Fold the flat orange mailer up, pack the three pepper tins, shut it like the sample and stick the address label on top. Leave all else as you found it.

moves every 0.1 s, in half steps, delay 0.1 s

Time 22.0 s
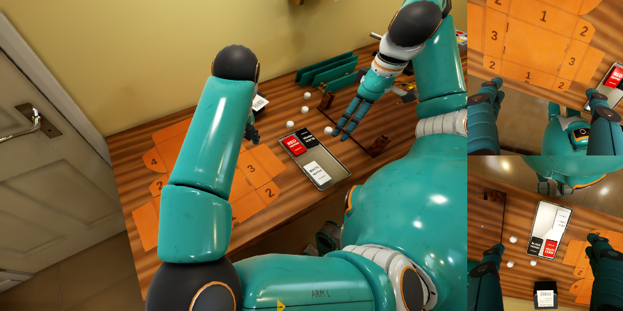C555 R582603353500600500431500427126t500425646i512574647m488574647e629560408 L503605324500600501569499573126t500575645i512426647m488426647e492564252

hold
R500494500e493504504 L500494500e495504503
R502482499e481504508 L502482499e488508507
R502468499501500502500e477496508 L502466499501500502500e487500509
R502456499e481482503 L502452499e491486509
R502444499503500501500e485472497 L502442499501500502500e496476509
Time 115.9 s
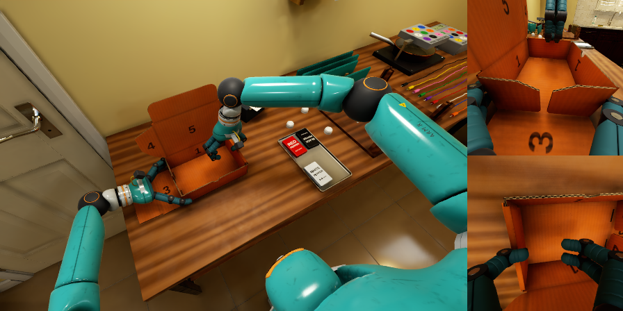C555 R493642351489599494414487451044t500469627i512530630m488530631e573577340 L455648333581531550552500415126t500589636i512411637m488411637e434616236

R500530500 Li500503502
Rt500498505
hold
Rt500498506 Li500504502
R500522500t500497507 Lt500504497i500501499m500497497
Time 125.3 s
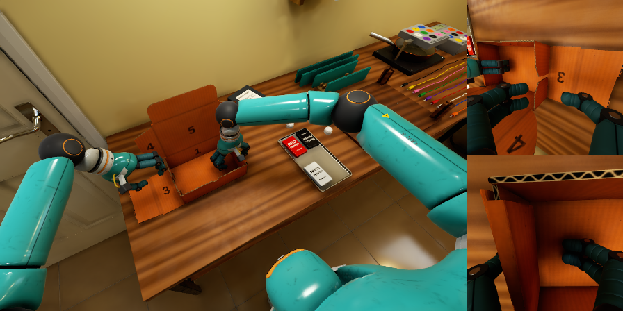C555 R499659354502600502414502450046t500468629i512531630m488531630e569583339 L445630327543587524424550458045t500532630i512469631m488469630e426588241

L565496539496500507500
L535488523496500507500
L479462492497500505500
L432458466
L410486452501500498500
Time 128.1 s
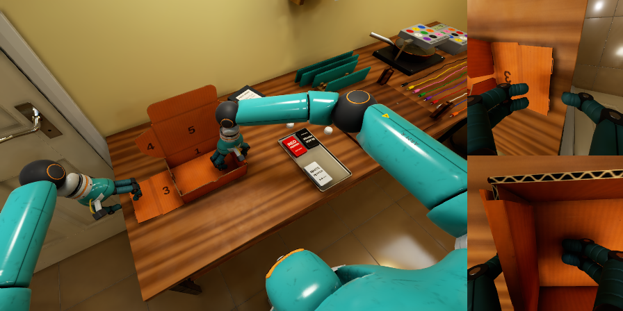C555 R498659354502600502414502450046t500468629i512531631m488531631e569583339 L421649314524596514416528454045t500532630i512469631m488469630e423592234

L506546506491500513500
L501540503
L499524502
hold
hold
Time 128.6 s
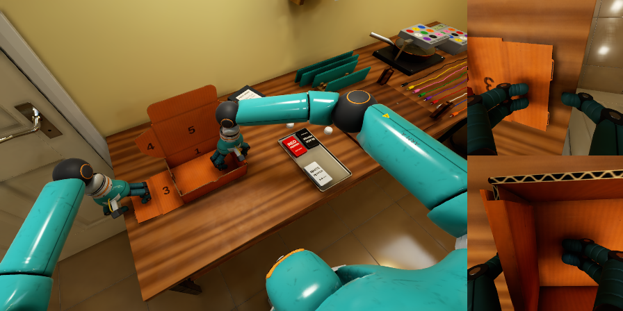C555 R498659354502600502414502450046t500468629i512531631m488531631e569583339 L422656315517598510414520452045t500531629i512469631m488469630e425594236

L515508507
L529508514
L529508514t500502502
L521508511
L513508509
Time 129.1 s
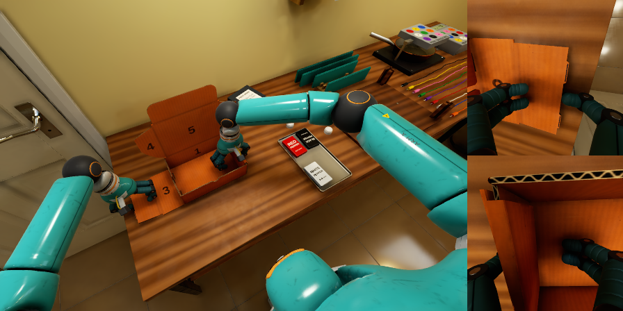C555 R498659354502600502414502450046t500468629i512531631m488531631e568583339 L426656317517598510414520452047t500533629i512469631m488469630e426594237

L510508506t500500502
L508506505
L507504504t500498502e500496500
L507498504t500497501
L505492503t500496501
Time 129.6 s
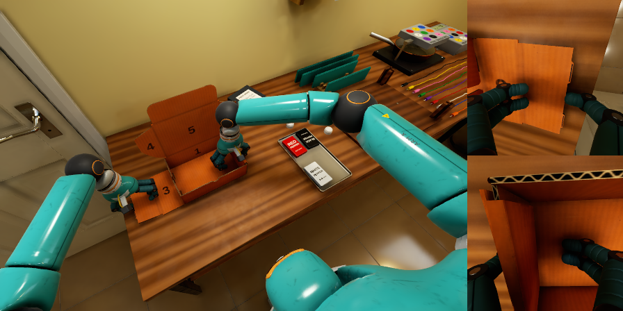C555 R498659354502600502414502450046t500468629i512531631m488531631e569583339 L427655317517598510414519452049t500536631i512469631m488469630e426593238

Ri500509504 L505484503t500495500
L507476504t500494499
L508470505500500496500t500494499
L511468509503500492500t500494499
L514466511506502490500t500494499
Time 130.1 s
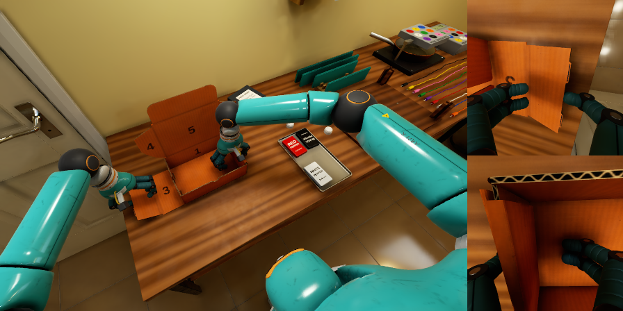C555 R498659354502600502414502450046t500468629i512531631m488531631e569583339 L428648318519598511415522452047t500533631i512469631m488469630e425591238

L517466511508502484500t500495498
L519464512511500479500
L522466514513500475500
L530462519513500475500
L537458524511500479500t500499500
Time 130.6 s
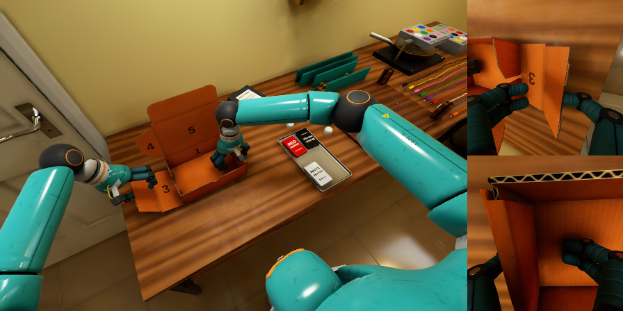C555 R498659354502600502414502450046t500468629i512531631m488531631e569583339 L434638321536591521420542456043t500530629i512469631m488469630e424591236

Rm500505502 L545460526508500484500
L552464531505500489500t500499500
L558470535t500501500e513486527
L565478536499500502500e518482535
L566492538497500505500e524488541
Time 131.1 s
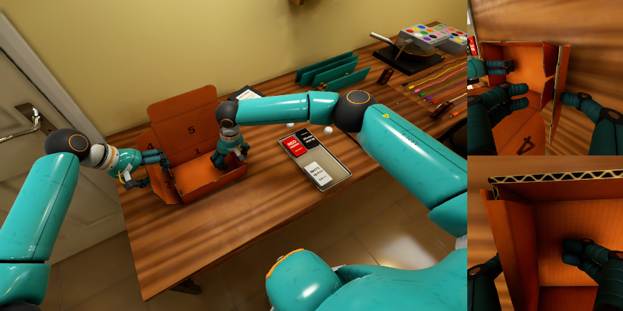C555 R498659354502600502414502450046t500468629i512531631m488531631e569583339 L449629329542587524424549458044t500531629i512469631m488469630e427588241

L558498535496500507500t500501500e524492541
Rm500504502 L511478509497500505500t500501501
L455454478498500503500
L415466458
L404502450501500498500
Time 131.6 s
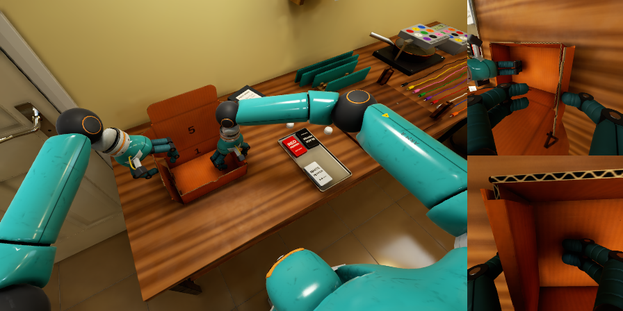C555 R499659354502600502414502450046t500468629i512531630m488531630e569583339 L447622328539590522422545457046t500532630i512469631m488469630e426583242

L400524448500500496500
L404528450500500496500
L411546453500500496500e483512460
L423566458502500497500
L443588471502500497500
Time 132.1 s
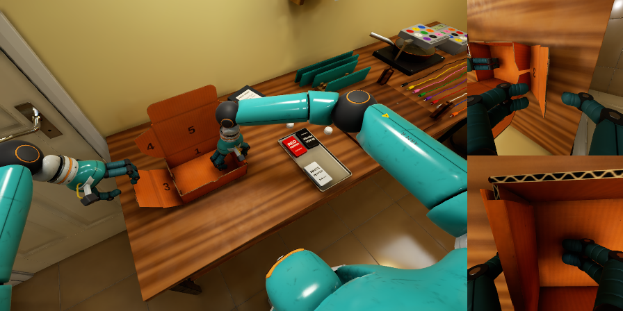C555 R498659354502600502414502450046t500468629i512531630m488531630e569583339 L423632315542588524423548458046t500532630i512469631m488469630e421588230

L461596480502500497500
L482562491502500497500
Rm500503503 L494522498
hold
hold
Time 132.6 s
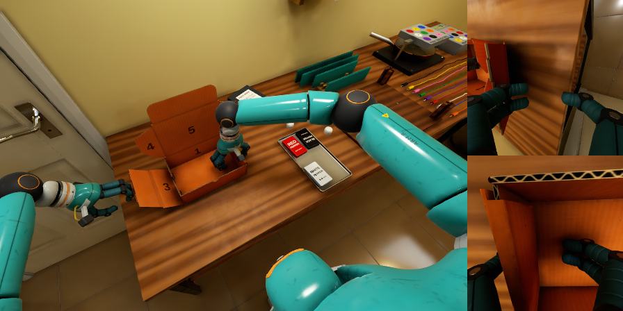C555 R498659354502600502414502450046t500468629i512531631m488531631e569583339 L418645312544586525424551458046t500532630i512469631m488469630e421594229

L531510522497500501500
L563512543497502501500
L579502551
L577484547e512494526
L578472545e511486528
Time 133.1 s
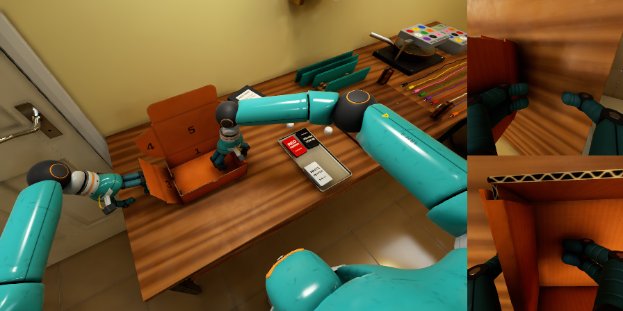C555 R498659354502600502414502449046t500468629i512531631m488531631e569583339 L433644321544587524424550458045t500532630i512469631m488469630e424595235

L576466544
L571478541
L560494536499500502500
Rm500504502 L550516530497500505500
L540528523495500508500
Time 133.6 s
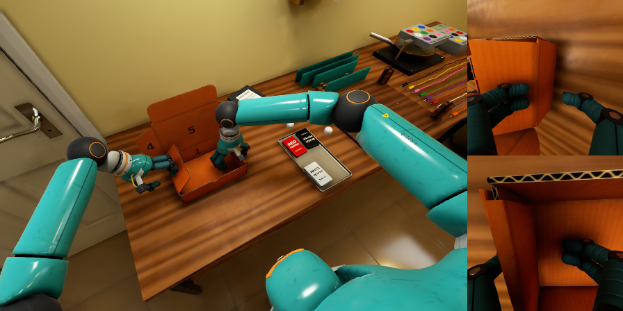C555 R498659354502600502414502450046t500468629i512531631m488531631e569583339 L450640331542588523423548458043t500532630i512472629m488472629e429593243

L525528513496500507500i500496502m500496503
L508518505m500496503
L497508501i500497501m500497502
Li500499500
L497508501498500503500t500494500i500504500
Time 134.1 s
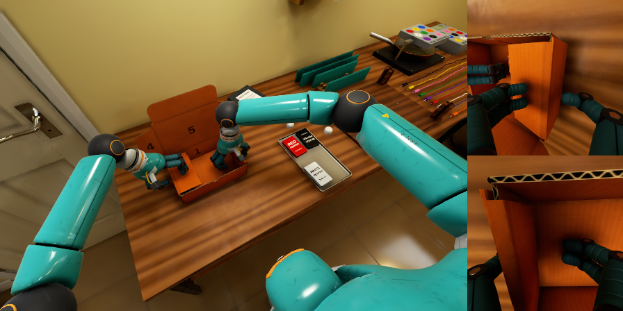C555 R498659354502600502414502450046t500468629i512531630m488531631e569583339 L454643332540589522422545457047t500532630i512468631m488468631e431594245

L506520506494500510500t500493500i500505500m500499500
L512532508488502519500i500500499m500500499
L508538505486502526500t500496499i500498500m500500499
L501534503483500530500t500502499i500501500m500501500
L497530501484500528500t500499499i500506500m500503500
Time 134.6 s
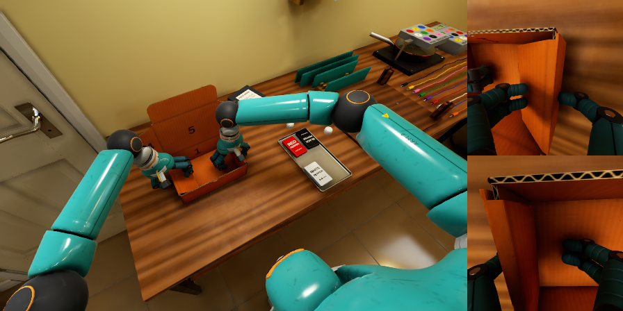C555 R498659354502600502414502450046t500468629i512531630m488531631e569583339 L455649333523596512415526454041t500526629i512468630m488468630e435592252

Ri500508504 L494526498486500526500
L490520496488500523500i500504500
L489514498491500518500t500499499
L489510498491500513500i500502500
L492508497494500510500t500499500
